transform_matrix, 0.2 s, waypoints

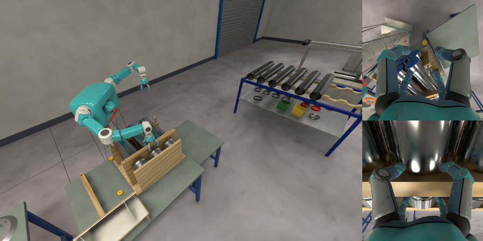R 558 -339 475, 0 -1 -100, 100 1 0, 87, tips 0 -50 123, 50 0 123, 0 50 123, -50 0 123. L 416 268 691, 0 1 -100, 51 86 1, 66, tips 0 40 123, 39 0 123, 0 -40 123, -40 0 123. Base. Camera 892 -1196 1464, -6 77 -64, 100 4 -4
right matrix: -0.008 1.000 0.000 0.558 1.000 0.008 -0.006 -0.339 -0.006 0.000 -1.000 0.475; gripper: 0.087; thumb: 0.000 -0.050 0.123; index: 0.050 0.000 0.123; middle: 0.000 0.050 0.123; ring: -0.050 0.000 0.123
left matrix: -0.860 0.511 0.002 0.416 0.511 0.860 0.005 0.268 0.001 0.005 -1.000 0.691; gripper: 0.066; thumb: 0.000 0.040 0.123; index: 0.039 0.000 0.123; middle: 0.000 -0.040 0.123; ring: -0.040 0.000 0.123
base: 0.000 0.000 0.000

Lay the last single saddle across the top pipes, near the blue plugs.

right matrix: -0.008 1.000 0.000 0.558 1.000 0.008 -0.006 -0.339 -0.006 0.000 -1.000 0.486; thumb: 0.000 -0.051 0.123
left index: 0.040 0.000 0.123; middle: 0.000 -0.041 0.123; ring: -0.040 0.000 0.124
